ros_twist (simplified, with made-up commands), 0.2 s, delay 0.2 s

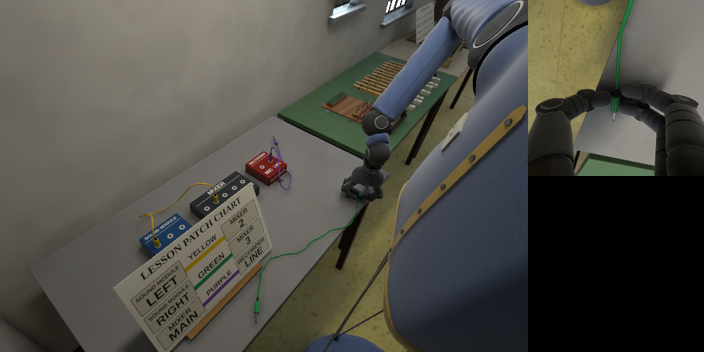R 229 -509 785, 2 -17 -98, 100 7 1, 12, tips 0 -18 159, 15 18 160, -15 15 160. Base. Camera 272 409 1665, 27 -67 -69, -91 -40 4

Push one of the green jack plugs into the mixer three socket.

twist: {linear: {x: 0.000, y: 0.000, z: 0.000}, angular: {x: 0.00, y: 0.00, z: 0.00}}
gripper: {position: 0.009}
thumb: {thumb_x: 0.000, thumb_y: -0.017, thumb_z: 0.001}
index: {index_x: 0.000, index_y: -0.012, index_z: -0.002}
middle: {middle_x: 0.000, middle_y: 0.015, middle_z: 0.002}
cmd_vel: {linear: {x: 0.000, y: 0.000}, angular: {z: 0.00}}
